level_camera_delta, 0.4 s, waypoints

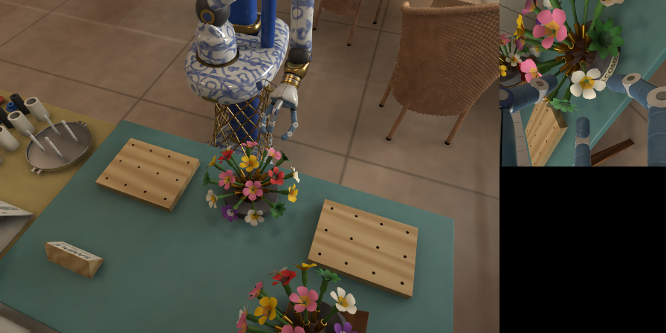R 62 728 668, -35 53 -77, 24 85 47, 62, tips 0 -39 146, 33 19 147, -34 19 147. Base. Camera 867, -1 81 59, 100 1 0

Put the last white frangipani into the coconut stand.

R517436538500501500500t500500500i500500500m500500500 B500500500
